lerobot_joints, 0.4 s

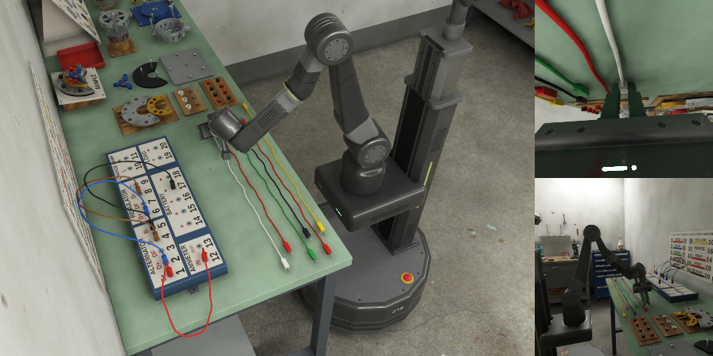R joints 7 28 103 -55 59 -61, 484 -246 16, -1 -71 -71, 100 -2 0, 11. Torso joints 275. Base. Camera 826 958 1146, -27 -62 -74, -91 42 -1
{"j1.pos": 6.8, "j2.pos": 28.2, "j3.pos": 102.6, "j4.pos": -55.1, "j5.pos": 58.8, "j6.pos": -61.5, "grip.pos": 10, "t1.pos": 274.9, "forward.pos": 0.0, "left.pos": 0.0, "turn_left.pos": 0.0}

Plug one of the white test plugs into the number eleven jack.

{"j1.pos": 6.5, "j2.pos": 25.5, "j3.pos": 98.8, "j4.pos": -51.5, "j5.pos": 62.8, "j6.pos": -66.8, "grip.pos": 0, "t1.pos": 274.9, "forward.pos": 0.0, "left.pos": 0.0, "turn_left.pos": 0.0}
